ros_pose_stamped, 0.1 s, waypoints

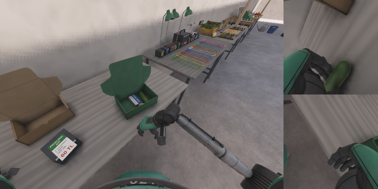R 313 -37 853, -10 -14 -98, 32 93 -17, 58, tips 15 10 124, 21 83 125, 4 83 125, -12 84 122, -27 86 109. L 132 642 797, -25 32 -91, -78 -63 -1, 22, tips 16 -28 124, 21 -67 126, 4 -65 126, -13 -60 122, -28 -61 109. Base. Head 0 43. Camera 106 -1 1376, 69 0 -72, 0 -100 0
right_pose: {position: {x: 0.3126, y: -0.0368, z: 0.8531}, orientation: {x: -0.166, y: -0.982, z: 0.079, w: 0.039}}
right_gripper: {position: 0.0580}
right_thumb: {thumb_x: 0.0151, thumb_y: 0.0100, thumb_z: 0.1244}
right_index: {index_x: 0.0213, index_y: 0.0828, index_z: 0.1254}
right_middle: {middle_x: 0.0039, middle_y: 0.0833, middle_z: 0.1252}
right_ring: {ring_x: -0.0121, ring_y: 0.0836, ring_z: 0.1215}
right_little: {little_x: -0.0274, little_y: 0.0863, little_z: 0.1095}
left_pose: {position: {x: 0.1320, y: 0.6419, z: 0.7974}, orientation: {x: -0.882, y: 0.423, z: 0.184, w: 0.093}}
left_gripper: {position: 0.0225}
left_thumb: {thumb_x: 0.0161, thumb_y: -0.0284, thumb_z: 0.1239}
left_index: {index_x: 0.0206, index_y: -0.0666, index_z: 0.1258}
left_middle: {middle_x: 0.0042, middle_y: -0.0650, middle_z: 0.1255}
left_ring: {ring_x: -0.0128, ring_y: -0.0599, ring_z: 0.1218}
left_little: {little_x: -0.0278, little_y: -0.0607, little_z: 0.1092}
base: {forward: 0.0000, left: 0.0000, turn_left: 0.000}
head: {pan: 0.000, tilt: 0.750}

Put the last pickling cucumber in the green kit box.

right_pose: {position: {x: 0.3127, y: -0.0365, z: 0.8532}, orientation: {x: -0.162, y: -0.983, z: 0.078, w: 0.036}}
right_thumb: {thumb_x: 0.0151, thumb_y: 0.0101, thumb_z: 0.1244}
right_index: {index_x: 0.0213, index_y: 0.0830, index_z: 0.1254}
right_middle: {middle_x: 0.0040, middle_y: 0.0825, middle_z: 0.1252}
right_ring: {ring_x: -0.0120, ring_y: 0.0831, ring_z: 0.1214}
left_pose: {position: {x: 0.1291, y: 0.6409, z: 0.8123}, orientation: {x: -0.880, y: 0.426, z: 0.189, w: 0.090}}
left_gripper: {position: 0.0078}
left_thumb: {thumb_x: 0.0160, thumb_y: -0.0400, thumb_z: 0.1209}
left_index: {index_x: 0.0206, index_y: -0.0576, index_z: 0.1238}
left_middle: {middle_x: 0.0047, middle_y: -0.0602, middle_z: 0.1237}
left_ring: {ring_x: -0.0127, ring_y: -0.0578, ring_z: 0.1207}
left_little: {little_x: -0.0278, little_y: -0.0606, little_z: 0.1092}
base: {forward: 0.0004, left: -0.0003, turn_left: 0.000}
head: {pan: 0.004, tilt: 0.749}
